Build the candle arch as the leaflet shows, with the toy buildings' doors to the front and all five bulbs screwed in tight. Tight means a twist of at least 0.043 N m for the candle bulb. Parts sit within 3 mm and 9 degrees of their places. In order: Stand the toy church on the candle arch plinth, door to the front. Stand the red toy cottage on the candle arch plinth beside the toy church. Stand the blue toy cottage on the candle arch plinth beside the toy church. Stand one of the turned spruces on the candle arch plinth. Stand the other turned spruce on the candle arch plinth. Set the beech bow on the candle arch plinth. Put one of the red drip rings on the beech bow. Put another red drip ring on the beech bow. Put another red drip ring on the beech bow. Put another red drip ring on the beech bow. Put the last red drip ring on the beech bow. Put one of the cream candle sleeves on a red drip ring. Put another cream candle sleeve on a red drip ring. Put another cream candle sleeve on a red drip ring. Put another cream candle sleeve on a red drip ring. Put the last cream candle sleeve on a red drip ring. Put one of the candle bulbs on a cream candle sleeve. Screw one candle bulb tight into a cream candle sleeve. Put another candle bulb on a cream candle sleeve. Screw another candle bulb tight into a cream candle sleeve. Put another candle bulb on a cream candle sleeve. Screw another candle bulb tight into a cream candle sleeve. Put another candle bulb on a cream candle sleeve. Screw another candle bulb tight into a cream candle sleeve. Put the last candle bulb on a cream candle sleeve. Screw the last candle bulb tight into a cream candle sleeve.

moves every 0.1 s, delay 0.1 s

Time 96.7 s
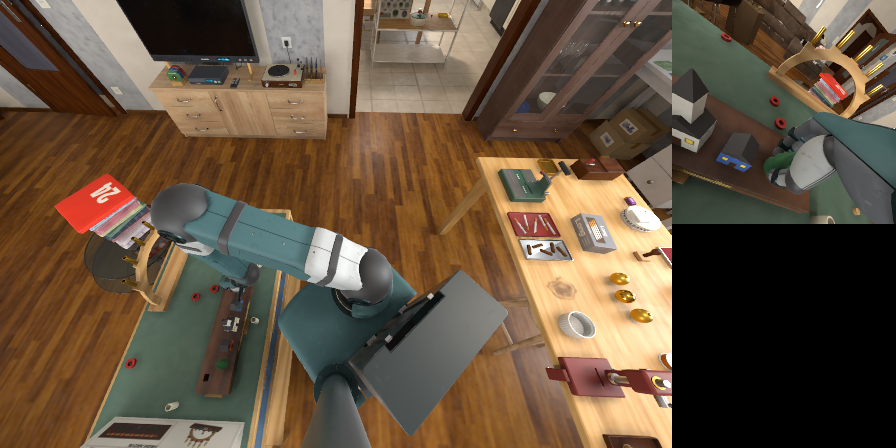C561 R405722297503600494404504528016t514531624i523561625m506562625e438580294

R500501499
R500501499500500500500
R500502499
hold
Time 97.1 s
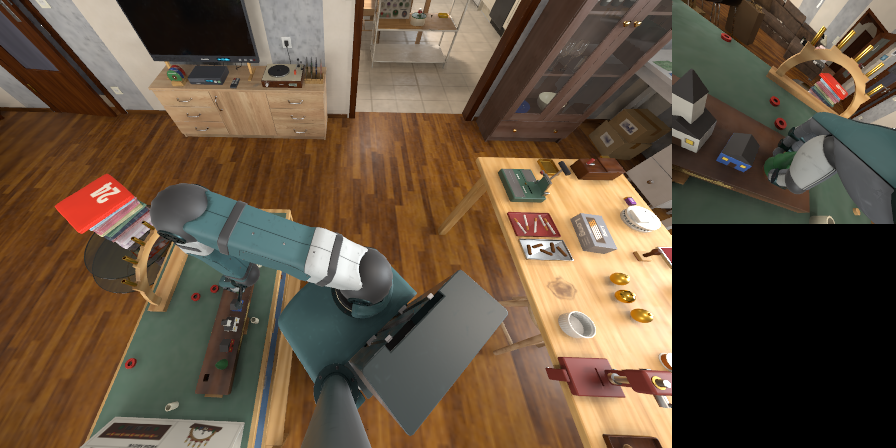C561 R405722297503600494404504528016t514530624i523561625m506562625e438580294

R500503499
R499502500
R498501500
R499501499
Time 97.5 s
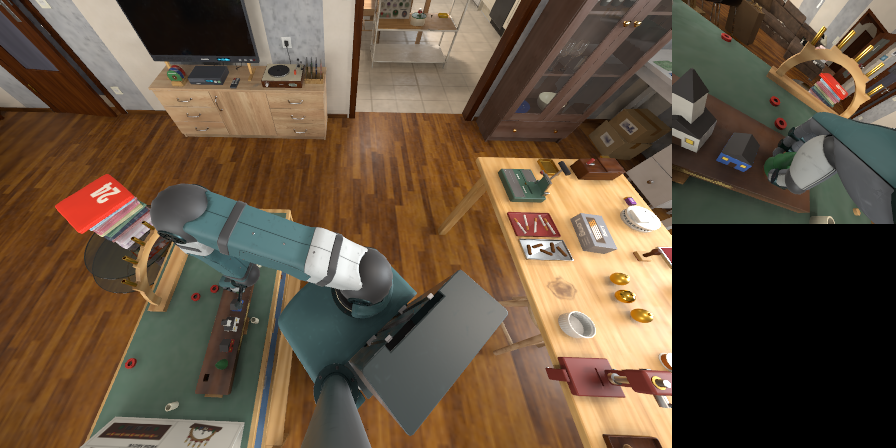C561 R405722297503600494404504528016t514530624i523560625m506562625e438580294

hold
hold
R500501500t503511497
hold
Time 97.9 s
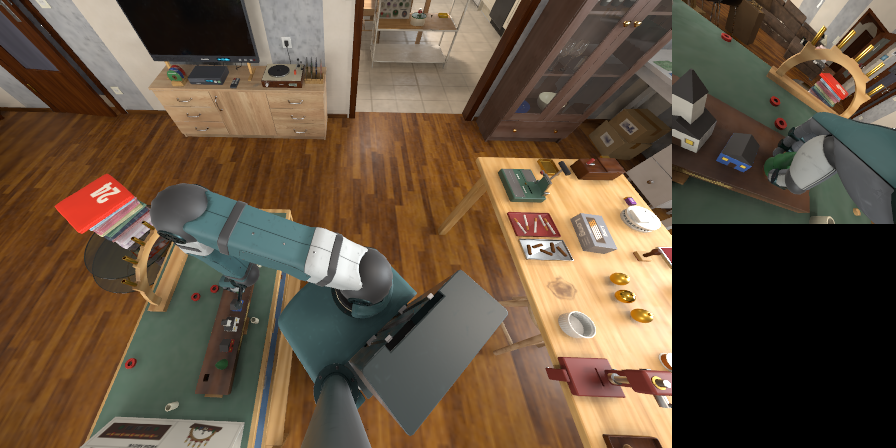C561 R405722297503600494404505528016t514530624i523560625m506562625e438580294

R498500500
R497500501
R497500501
R496499502
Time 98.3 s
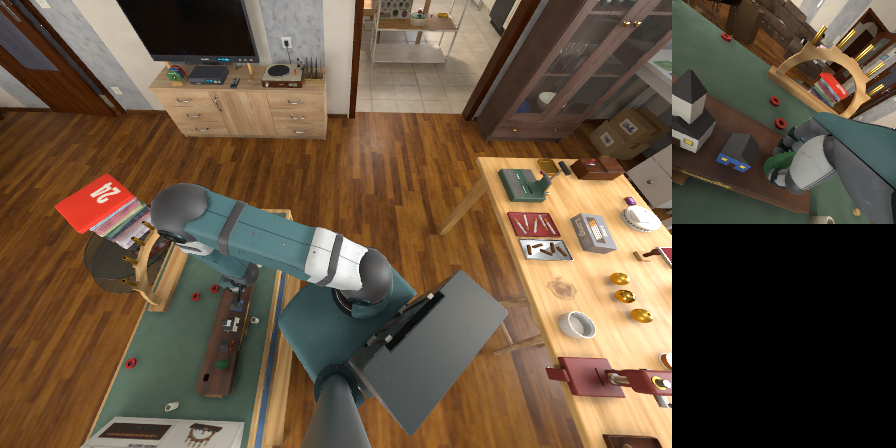C561 R404722297503600494404505528016t514530624i523560625m506561625e438580295

R499499501
hold
R501501500
R501502500
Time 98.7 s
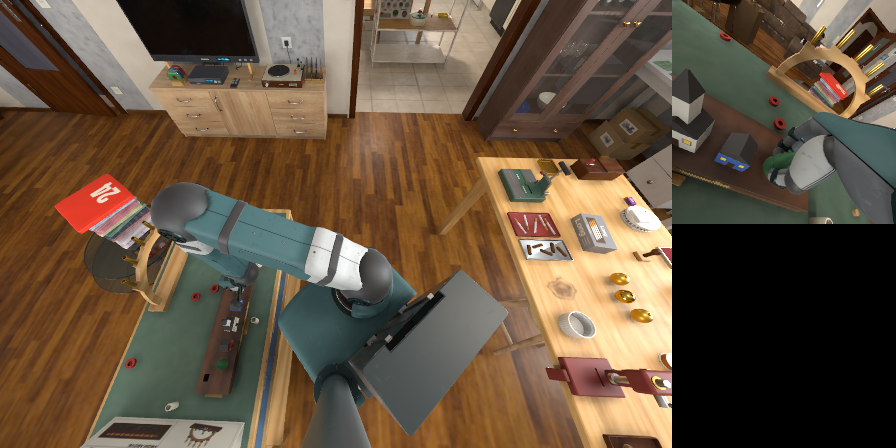C561 R404722298503600494404505528016t515530624i523561625m506561625e438580295

R501502500
R500502500
hold
R500501502
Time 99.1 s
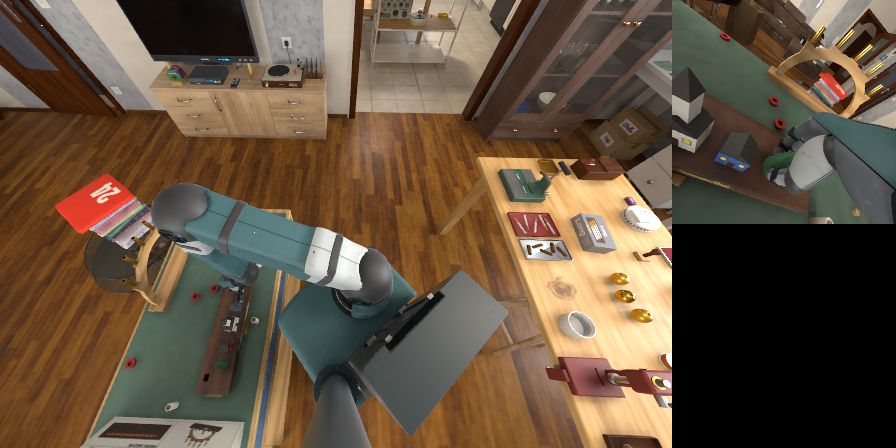C561 R404722298503600494404504528016t516530624i523561625m506561625e438580295

hold
R500500502500500500500
R501499502t500510497
R500499501
